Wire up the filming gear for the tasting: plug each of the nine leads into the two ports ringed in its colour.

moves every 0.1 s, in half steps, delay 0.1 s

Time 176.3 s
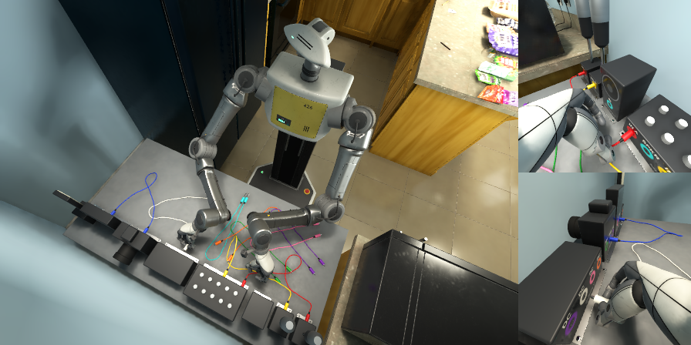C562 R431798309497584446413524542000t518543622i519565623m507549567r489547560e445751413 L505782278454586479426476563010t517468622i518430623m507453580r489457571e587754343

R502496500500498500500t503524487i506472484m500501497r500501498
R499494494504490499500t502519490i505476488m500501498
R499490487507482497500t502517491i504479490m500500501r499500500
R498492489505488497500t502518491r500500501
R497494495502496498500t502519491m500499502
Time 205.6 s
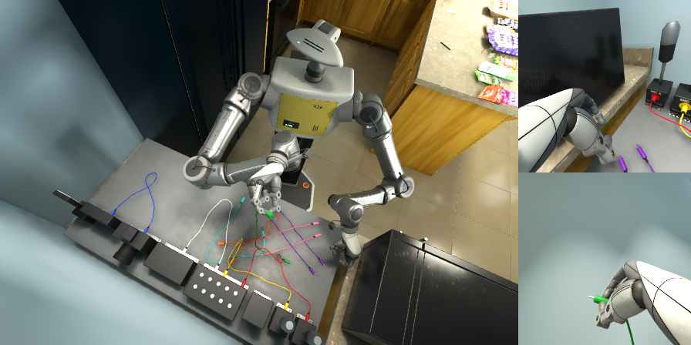C562 R513654305509530405421444475000t518542622i519564622m507548568r489547560e458703356 L592768293469593479443500582010t517468622i518430623m507453580r489457571e665748369

R495368540472498498500t505536476e559500474
R496366528472496498500t505536476e574502473
R498366516472496498500t505536476e559478476
R499366506474496498500t505536476e529446482
R497364505474496498500t505536476e507428487
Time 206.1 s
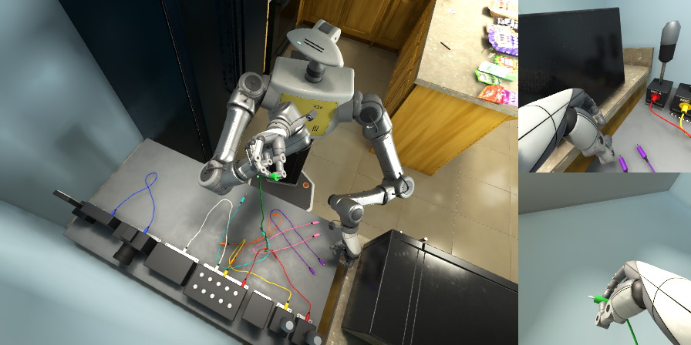C562 R513617310513506401421440486000t518542622i519564622m507548568r489547560e472695348 L592768293469593479443500582010t517468622i518430623m507453580r489457571e665748369

R495362505476496497500t505536476e504420491
R497364503479494495500t505536476e508420492
R499376504482494496500t505536476e511424498
R499402504487496495500t505536476e510440500
R507478508495500495500t505536476
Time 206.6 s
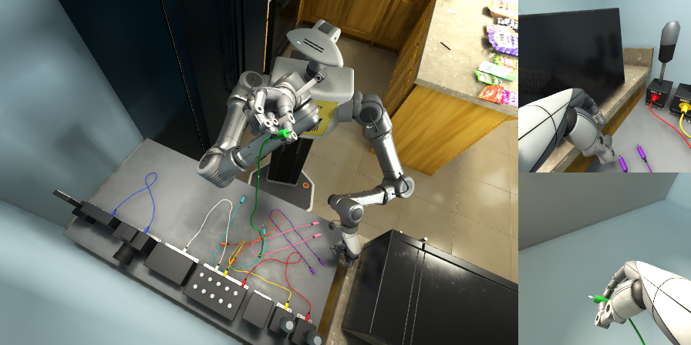C562 R513582311517489402420441493000t518542622i519564622m507548568r489547560e475673347 L592768293469593479443500582010t517468622i518430623m507453580r489457571e665749369

R514560511504504493500t505536476
R519614515510508490500t505536476e522572493
R523634515515510489500t505536476e548598494
R516644518519512488500t505536476e580624499
R506644518522514484500t505536476e568620509
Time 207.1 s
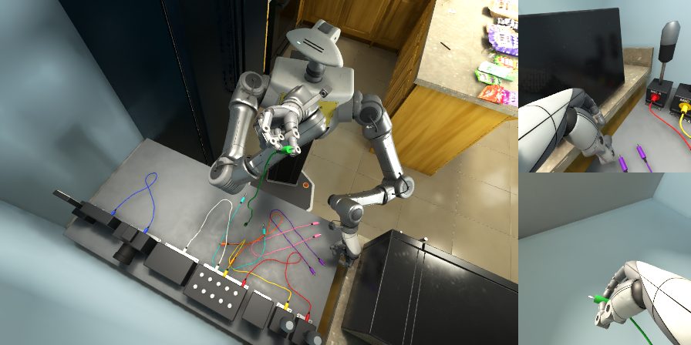C562 R517611315509498400414449493000t518542622i519564622m507548568r489547560e487694345 L592768293469593479443500582010t517468622i518430623m507453580r489457571e665748369

R484642507524516483500t505536476e527606518
R461634493524516483500t505536476e502604527
R432624475524516485500t505536476
R413608460521514486500t505536476
R401598455520514486500t505536476e447582544
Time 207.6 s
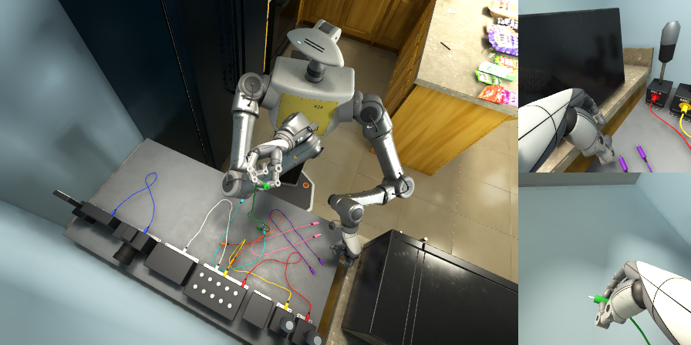C562 R507644312497515401407463497000t518542622i519564622m507548568r489547560e489716351 L592768293469593479443500582010t517468622i518430623m507453580r489457571e665748369

R398592463518514485500t505536476e449574546
R396592481520514486500t505536476e480582551
R395594501520514486500t505536476e485580556
R399598521520514486500t505536476e470570559
R402598534520516486500t505536476e480570561
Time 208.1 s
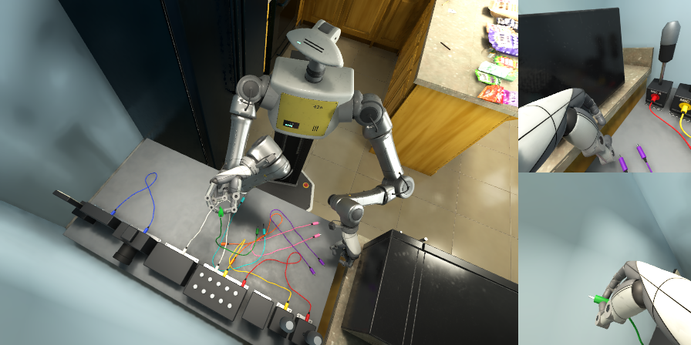C562 R476674307488535407403477504000t518542622i519564622m507548568r489547560e477743368 L592768293469593479443500582010t517468622i518430623m507453580r489457571e665748369

R403600538522516484500t505536476e503570562
R407602541522516484500t505536476e498564565
R411604542521516486500t505536476e480556569
R408602543521518486500t505536476e476550570
R408602543520516486500t505536476e478546571
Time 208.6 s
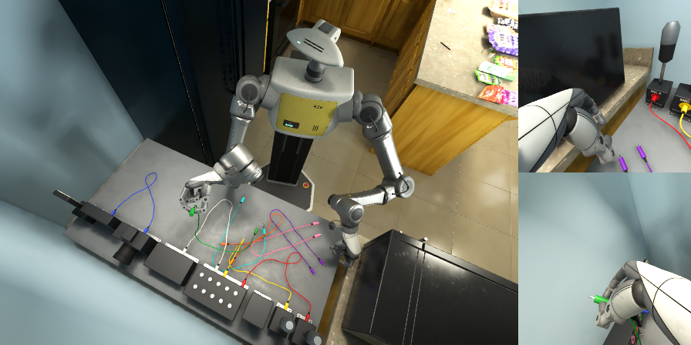C562 R450704318482555418402489515000t518542622i519564622m507548568r489547560e474760387 L592768293469593479443500582010t517468622i518430623m507453580r489457571e665748369

R410604544520516486500t505536476e480542571
R413608542521516486500t505536476e484538572
R417608541521516486500t505536476e488532571
R424612545520516486500t505536476e492530572
R429614550519516488500t505536476e496530573
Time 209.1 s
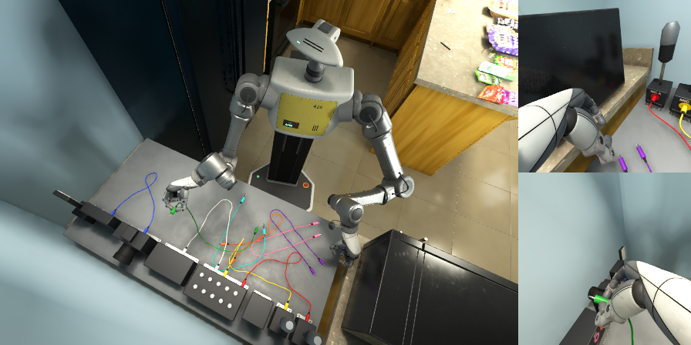C562 R427735331480571433404499527000t518543622i519564622m507548568r489547560e470770408 L591768293469593479443500582010t517468622i518430623m507453580r489457571e665748369

R433616551519514488500t505536476e500526572
R436618549519514488500t505536476e502522566
R431620532517514489500t505536476e497514551
R428622513514512491500t505536476e491506531
R429618488514510493500t505536476e488498510
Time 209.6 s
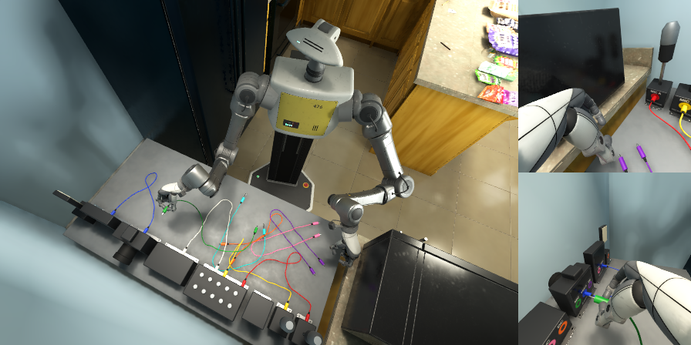C562 R408769341482583448408505539000t518543622i519564622m507548568r489547560e470775424 L591768293469593479443500582010t517468622i518430623m507453580r489457571e665748369

R433614471512508494500t505536476e484492488
R446598459t505536476e485490476
R461578454500502500500t505536476e488490473
R477558456t505536476e492488470
R486542462t505536476e494488472
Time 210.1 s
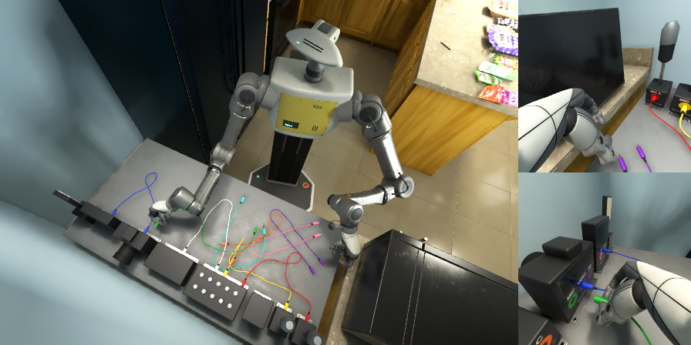C562 R394793332482587453410505543000t518543622i519564622m507548568r489547560e466773421 L591768293469593479443500582010t517468622i518430623m507453580r489457571e665748369

R493520476t505536476
Rt505536476
R502496498t505536476
Rt505536476
Rt505536476
Rt505536476
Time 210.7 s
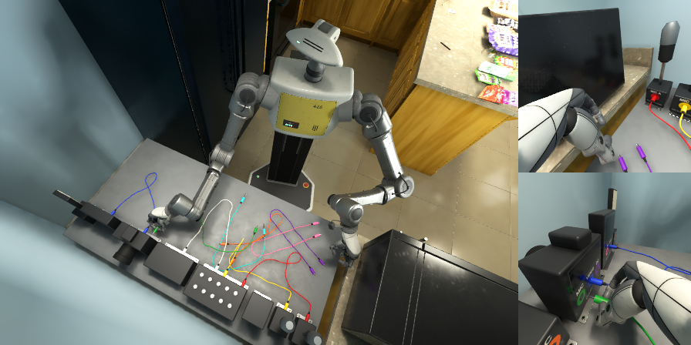C562 R393798328482586452410505543000t518543622i519564622m507548568r489547560e465772418 L591768293469593479443500582010t517468622i518430623m507453580r489457571e665748369

Rt505536476
R502498500t505536476
Rt505536476
Rt505536476
Rt505536476
Rt505536476
R500496498504500499500t505536476
R500494490512496494500t505536476
R499494485512496494500t505536476
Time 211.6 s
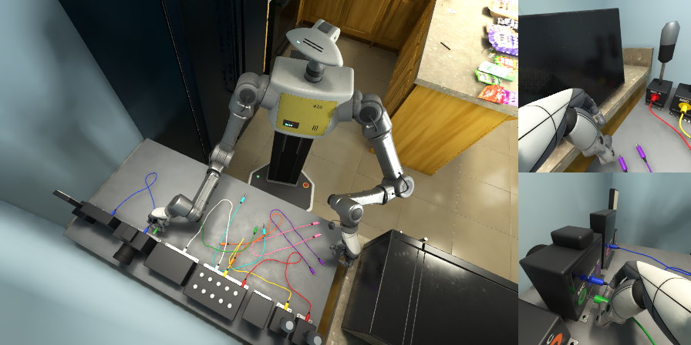C562 R393797327484588456410505542000t518543622i519564622m507548568r489547560e465771415 L591768293469593479443500582010t517468622i518430623m507453580r489457571e665748369

R498494489507498497500t505536476
R499498494t505536476
R499496496t505536476
R497498495t505536476
R495498493t505536476
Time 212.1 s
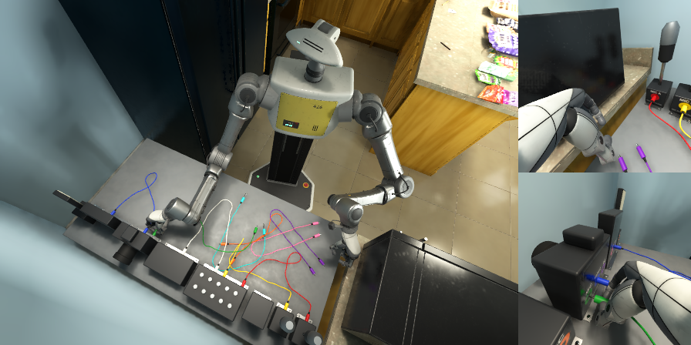C562 R392797325486590458409505542000t518543622i519564622m507548568r489547560e463769412 L591768293469593479443500582010t517468622i518430623m507453580r489457571e665748369

R497498493t505536476
R499498496t505536476
Rt505536476
Rt505536476
Rt505536476i509462471
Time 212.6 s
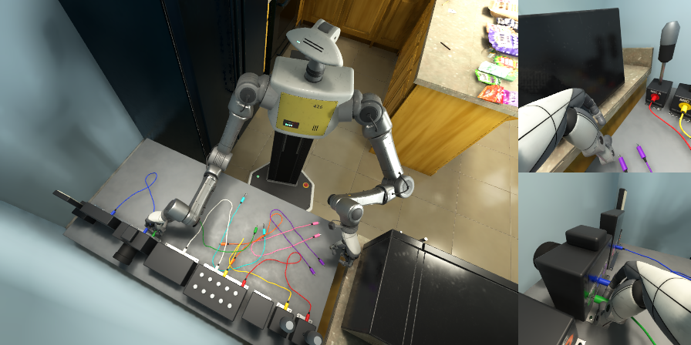C562 R392797324486590458409505542000t518543622i519564622m507548568r489547560e463769411 L591768293469593479443500582010t517468622i518430623m507453580r489457571e665748369

R498498498t505536476
R497498493t505536476
R496498491t505536476
R495498487t505536476
R493498484t505536476
R491498484t505536476
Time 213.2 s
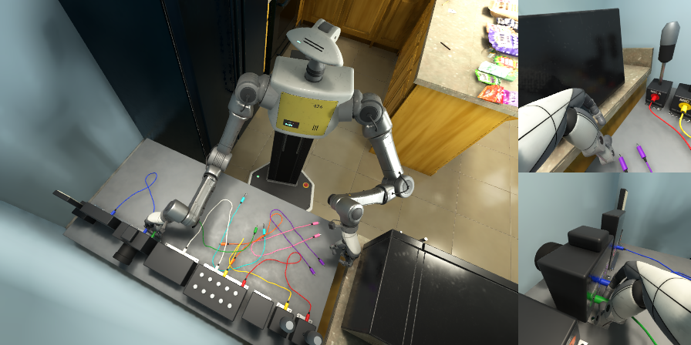C562 R391797322486590458409505542000t518543622i519564622m507548568r489547560e463768409 L592768293469593479443500582010t517468622i518430623m507453580r489457571e665748369

R493498486t505536476
Rt505536476i509463472
Rt505536476
Rt505536476
Rt505536476
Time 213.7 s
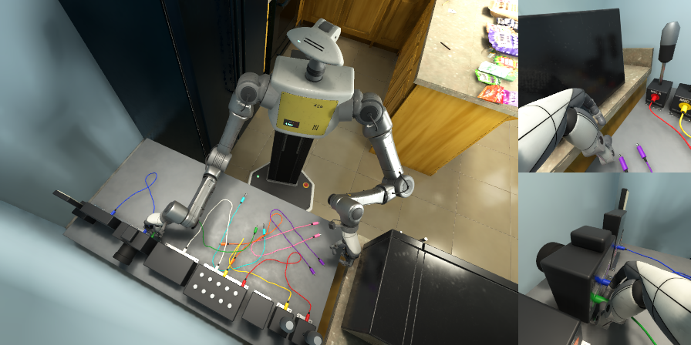C562 R391797322486590459409505542000t518542621i519564622m507548568r489547560e462767408 L592768293469593479443500582010t517468622i518430623m507453580r489457571e665748369

R494496488t505536476
R497496495t505536476
R500496502t505536476
R501496504t505536476
R503496505t505536476
R503496505t505536476
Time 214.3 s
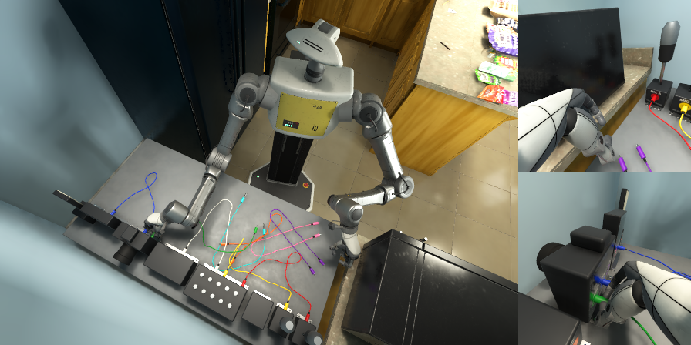C562 R391797322486590458409505542000t518543622i519565622m507548568r489547560e463768409 L591768293469593479443500582010t517468622i518430623m507453580r489457571e665748369

Rt505535476i509462471
Rt504531480i508465476m500501499r500500499
Rt503528483i507467479
Rt502522488i505474486
R501498504498500500500t500507497i501492497m500499501r500500501
Rt500500499i500501500r500500501
Rt500500499
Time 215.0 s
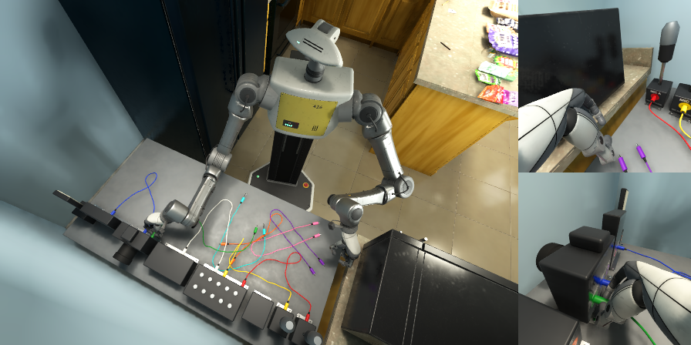C562 R391797322486589457409505542000t518541622i519565623m507548568r489547560e463768409 L591768293469593479443500582010t517468622i518430623m507453580r489457571e665748369

Ri500501499
Rt500500499i500500499
Rt500497500i500503499
Rt499492500i499505500m500499504r500498503
R505490505t498490501i499506501m500499506r500497507
R516464512t499494501i499503501m500500506r500497507
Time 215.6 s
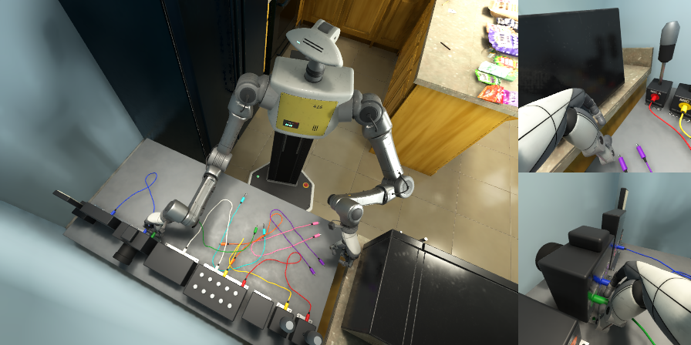C562 R392797322486589458409505542009t517534622i518572623m507547571r489545563e463768410 L591768293469593479443500582010t517468622i518430623m507453580r489457571e665748369

R531444519502494500500i500500501m500500507r500499506
R546448516502480500500i500497500m500500506r500500504e500512527
R557464513500464502500r500500503e498516545
R568478509500450502500m500500502r500500502e500518557
R577484505498442500500m500500502e499516561
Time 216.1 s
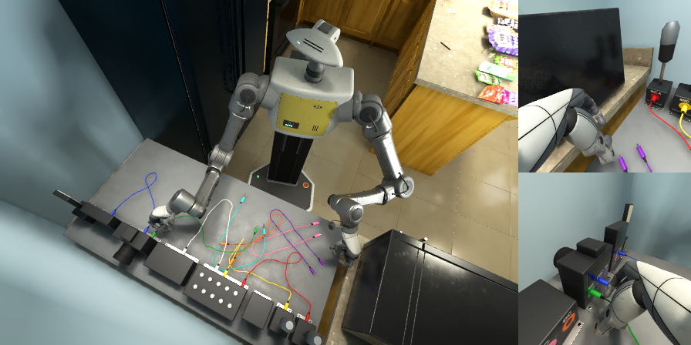C562 R403786326493590456403504524011t517532622i518571623m507547579r489543570e464771416 L591768293469593479443500582010t517468622i518430623m507453580r489457571e665748369

R582488500498436500500i500499500m500500501r500500501e490510561
R580492499498434500500e481504557
R574494498498434500500e472498553
R573496496498432500500e463490547
R571496495498432498500e454484539
